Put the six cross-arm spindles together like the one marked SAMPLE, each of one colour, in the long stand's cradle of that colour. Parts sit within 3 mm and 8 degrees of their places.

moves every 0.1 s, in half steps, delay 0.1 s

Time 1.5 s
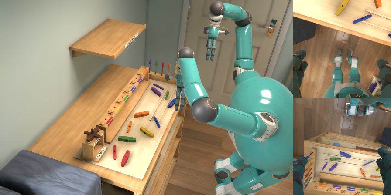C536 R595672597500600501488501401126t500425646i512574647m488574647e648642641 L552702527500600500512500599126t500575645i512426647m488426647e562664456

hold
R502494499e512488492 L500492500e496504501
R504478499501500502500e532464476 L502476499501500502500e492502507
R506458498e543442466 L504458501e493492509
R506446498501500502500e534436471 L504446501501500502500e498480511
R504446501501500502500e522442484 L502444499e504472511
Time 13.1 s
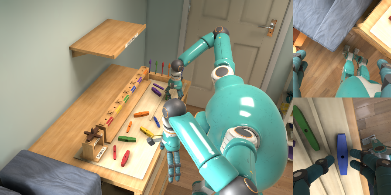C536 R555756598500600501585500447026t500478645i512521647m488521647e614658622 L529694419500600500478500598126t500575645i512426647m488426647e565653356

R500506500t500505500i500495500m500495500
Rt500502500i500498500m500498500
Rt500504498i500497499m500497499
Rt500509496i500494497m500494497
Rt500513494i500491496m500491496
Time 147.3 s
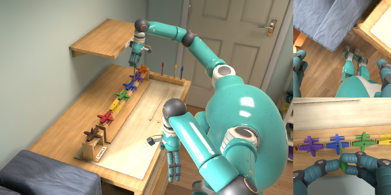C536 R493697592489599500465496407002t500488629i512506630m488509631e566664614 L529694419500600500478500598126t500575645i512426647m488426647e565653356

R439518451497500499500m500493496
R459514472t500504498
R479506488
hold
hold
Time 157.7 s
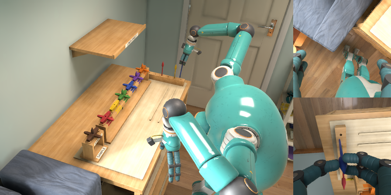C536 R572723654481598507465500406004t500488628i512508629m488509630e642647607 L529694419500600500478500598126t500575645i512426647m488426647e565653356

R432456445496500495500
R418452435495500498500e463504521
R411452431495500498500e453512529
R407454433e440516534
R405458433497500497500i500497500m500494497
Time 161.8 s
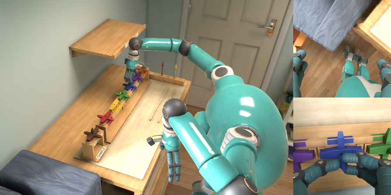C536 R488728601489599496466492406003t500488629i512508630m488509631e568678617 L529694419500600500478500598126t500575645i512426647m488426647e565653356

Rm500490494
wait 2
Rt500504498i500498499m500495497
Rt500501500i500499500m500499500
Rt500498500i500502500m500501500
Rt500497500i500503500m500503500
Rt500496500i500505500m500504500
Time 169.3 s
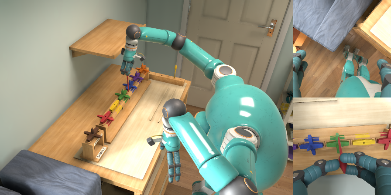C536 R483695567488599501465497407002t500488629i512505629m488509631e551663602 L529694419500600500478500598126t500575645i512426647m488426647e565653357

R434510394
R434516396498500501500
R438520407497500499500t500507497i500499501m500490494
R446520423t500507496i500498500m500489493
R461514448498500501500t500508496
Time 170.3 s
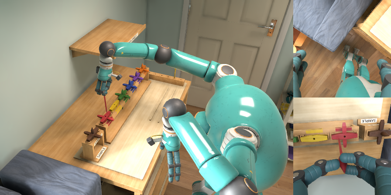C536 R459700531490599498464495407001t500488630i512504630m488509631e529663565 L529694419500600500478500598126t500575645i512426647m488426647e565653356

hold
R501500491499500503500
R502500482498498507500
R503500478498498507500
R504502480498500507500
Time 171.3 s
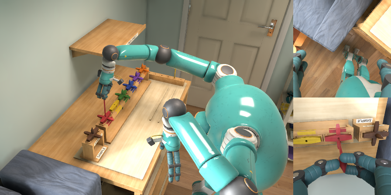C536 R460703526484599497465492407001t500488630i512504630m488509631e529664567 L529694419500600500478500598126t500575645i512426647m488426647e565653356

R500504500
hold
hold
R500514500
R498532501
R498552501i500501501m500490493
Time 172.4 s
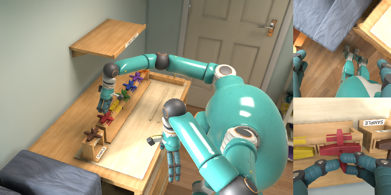C536 R460726526485599497466492406001t500488630i512504630m488509631e529676571 L529694419500600500478500598126t500575645i512426647m488426647e565653356

R498522501
hold
Rm500489493
Rt500507496i500500501
Rt500506497i500499501m500490494
Rt500502499m500496498
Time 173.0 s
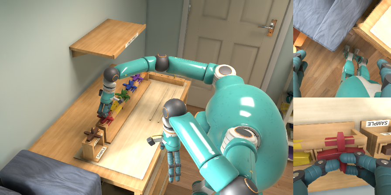C536 R460730526484599497466491406001t500488630i512504630m488508631e529679572 L529694419500600500478500598126t500575645i512426647m488426647e565653356

Rt500499500i500501500m500501500
Rt500498500i500503500m500502500
Rt500497500i500504500m500503500
Rt500496500i500506501m500504500
Rt500490501i500517502m500512500
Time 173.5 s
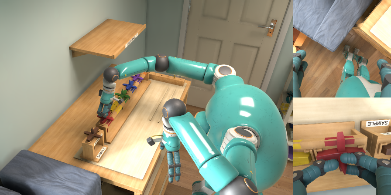C536 R459730526484599497466491406006t500485630i512506629m488511631e529679572 L529694419500600500478500598126t500575645i512426647m488426647e565653356

Rt500494499i500519501m500512499
Rt500496499i500514500m500508499
Ri500504500m500502500
R502498499t500503500i500497500m500497500
R500486500t500503500m500496500
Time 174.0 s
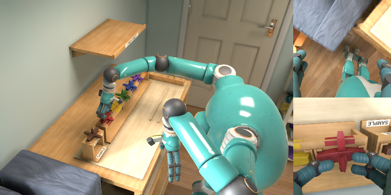C536 R459730526484599497466492406027t500478629i512523630m488522630e529679572 L529694419500600500478500598126t500575645i512426647m488426647e565653356

R500472500i500496500m500497500
R504466501502500499500t500502499i500500499m500499500
R511466502503498501500t500500501i500498500m500499500
R536464507506492504500t500501500m500498500
R563460512508486506500t500499500i500499501m500499500
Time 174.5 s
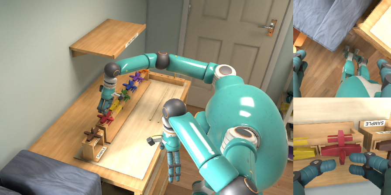C536 R461723526483599498467492406020t500481629i512519630m488518630e529675572 L528694419500600500478500598126t500575645i512426647m488426647e565653356

R593460523513480508500i500499501
R610462532518474511500
R611472538520474508500
R597484541517476507500
R568496531512484504500
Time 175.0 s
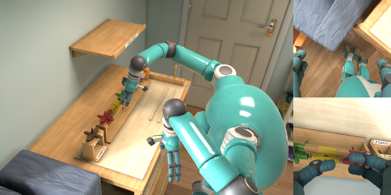C536 R487713534473596508487505401020t500480629i512518631m488517630e540668591 L529694419500600500478500598126t500575645i512426647m488426647e565653356

R543500521507490502500
R520500510
R505500502502498499500
hold
hold
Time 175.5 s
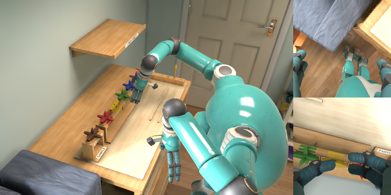C536 R495713538471595511494510401020t500480629i512518631m488517630e546667598 L529694419500600500478500598126t500575645i512426647m488426647e565653356

hold
B499498501
B498493503
R501500502 B496488505
B494483507
B492478510
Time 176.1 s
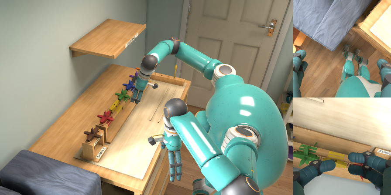C536 R496713540471595511495510401020t500480629i512518631m488517630e546667601 L531694422500600500477500597126t500575645i512426647m488426647e569653360

B491473512
B490470513
B489468514
B488466515
B487464515
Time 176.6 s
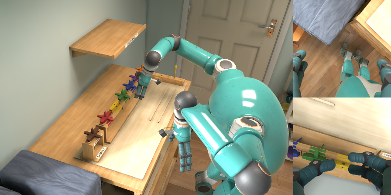C536 R500713548470595509500510400020t500480629i512518631m488517630e547667611 L540694432500600500473500596126t500575645i512426647m488426647e579653371

B487463515
B488464516
B488465515
B489467515
B490469513
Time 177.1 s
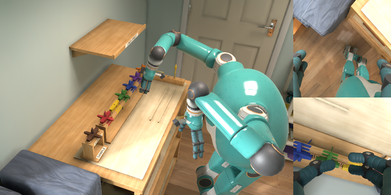C536 R506713561470595507505510401020t500480629i512518631m488517630e549667626 L552694447500600500467500594126t500575645i512426647m488426647e595653388

B490472512
B491476510
B493480509
B495485507
B497490504
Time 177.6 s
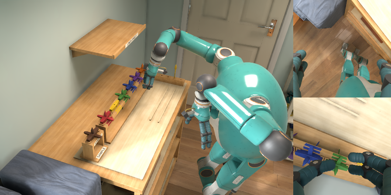C536 R509712570469595506510509401020t500480629i512518631m488517630e550667637 L561694458500600500463500593126t500575645i512426647m488426647e606653401

B498496502
hold
hold
hold
hold
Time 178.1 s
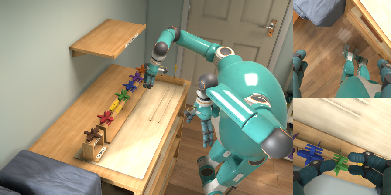C536 R510712571469595506511510401020t500480629i512518631m488517630e550667639 L562694460500600500462500593126t500575645i512426647m488426647e608653404

hold
hold
hold
R505502513502496499500
R510502530504492499500
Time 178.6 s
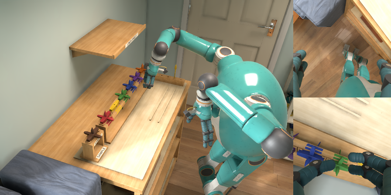C536 R510713572469595506511510401020t500480629i512518631m488517630e550667639 L562694460500600500462500593126t500575645i512426647m488426647e608653404

R518504557506486498500
R526508582508478499500
R536510604510472499500
R540510615509468497500
R540510622511466496500
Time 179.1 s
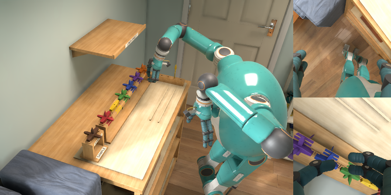C536 R517714592469595507530516406020t500480629i512518631m488517630e562667654 L562694460500600500462500593126t500575645i512426647m488426647e608653404

R540510622514466497500
R540510622514468497500
R540510622511468496500
R539510620511466496500
R540510622514466497500
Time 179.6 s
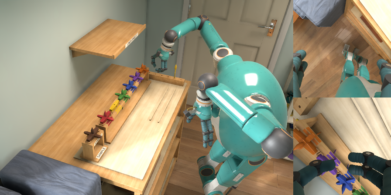C536 R528717626470595508558525422020t500480629i512518631m488517630e596660671 L562694460500600500462500593126t500575645i512426647m488426647e608653404

R538510622514466497500e611464497
R536510623513466495500e594472491
R525516621511468496500e568482489
R510526615512470498500e535492492
R484536601510472499500e499504503
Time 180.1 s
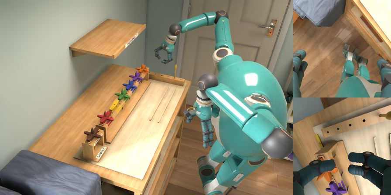C536 R537721659471595510579529447020t500480629i512518631m488517630e624651671 L562694460500600500462500593126t500575645i512426647m488426647e608653404

R461542583509478497500
R443548562508484497500
R433552544506490498500
R428548531504494499500
R428548525502494499500
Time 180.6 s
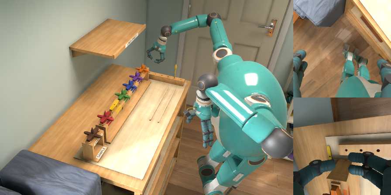C536 R524734678472595511588530462020t500480629i512518631m488517630e614656673 L562694460500600500462500593126t500575645i512426647m488426647e608653404

R428546523502496499500
R429546522501496497500
R438548515501496496500
R448546508499498496500
R460542499498500494500
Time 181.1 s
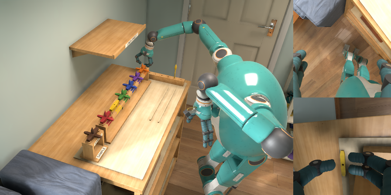C536 R506747683475596509590527466020t500480629i512518631m488517630e593667672 L562694460500600500462500593126t500575645i512426647m488426647e608653404

R469538496497500492500
R477536493496500489500
R480534492495500485500
R488528489493500481500
R496520489493500479500
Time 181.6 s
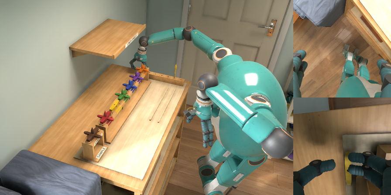C536 R499757681486599505592515465020t500480629i512518631m488517630e579677668 L562694460500600500462500593126t500575645i512426647m488426647e608653404

R499514490493500479500
R499510492494500483500
R501506496
R501502497
hold
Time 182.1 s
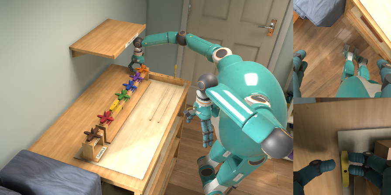C536 R499760679499600500593500464020t500480629i512518631m488517630e569683662 L562694460500600500462500593126t500575645i512426647m488426647e608653404

R500500500499500498500
hold
hold
R502502499499500498500
R506506498498498494500
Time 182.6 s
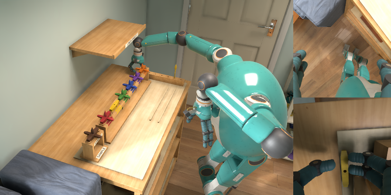C536 R499760679501600500593499464020t500480629i512518631m488517630e569683661 L562694460500600500462500593126t500575645i512426647m488426647e608653404

R504512499497498492500
R502516499497500492500
R502514499497500492500
R502510499498500494500
R500506500
